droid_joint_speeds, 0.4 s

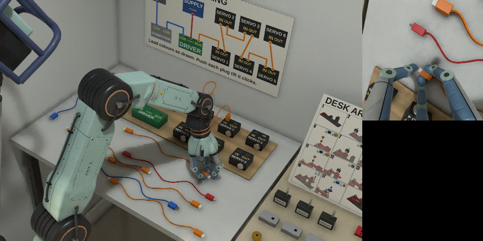R joints 15 8 104 -14 54 -96, 434 -173 19, -3 -26 -97, -1 97 -26, 19, tips 0 -22 147, 11 6 149, -17 6 148. Torso joints 56. Base. Camera -564 -673 1152, 66 40 -64, 56 -83 5

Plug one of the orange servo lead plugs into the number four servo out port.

[0.00, 0.00, 0.00, 0.00, 0.00, 0.00, 0.83, 0.000, -0.006, 0.000, 0.019, 0.006, 0.003, -0.004, -0.005, -0.003, 0.000, 0.000, 0.000, 0.000]
